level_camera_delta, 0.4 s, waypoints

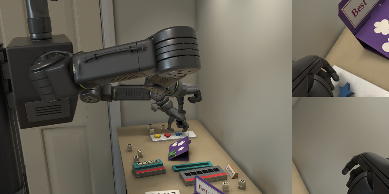R 138 355 1057, 29 93 23, 74 -37 56, 40, tips 13 3 97, 13 76 98, 5 37 62, -9 34 56, -18 33 50. L 120 584 1386, 0 100 1, -95 0 30, 21, tips 14 -16 91, 14 -63 92, 5 -37 62, -9 -34 55, -18 -33 50. Base. Camera 1408, -1 28 96, 100 4 0

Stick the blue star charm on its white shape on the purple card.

R500500500500500500499t500500501i500500500m500500500r500500500l500500500 L500514500500501500493t500495500i501505500m500500500r500500499l500500500 B500500500
